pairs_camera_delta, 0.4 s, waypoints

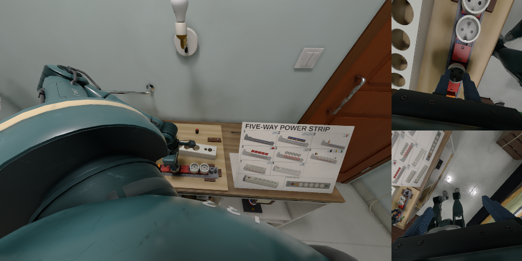R 381 114 119, 0 71 70, 68 52 -52, 110. L -97 157 600, 0 71 70, -6 70 -71, 29. Base. Head 47 45. Camera 602, 0 -71 -70

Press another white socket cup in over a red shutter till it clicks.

R: position x=+0 y=-2 z=+2 rotation rx=-0.2 ry=+0.0 rz=+0.0 | L: position x=-6 y=-46 z=+9 rotation rx=-0.5 ry=+4.3 rz=+4.5 grip=+30 | base forward=+0 left=+0 turn_left=+0.0
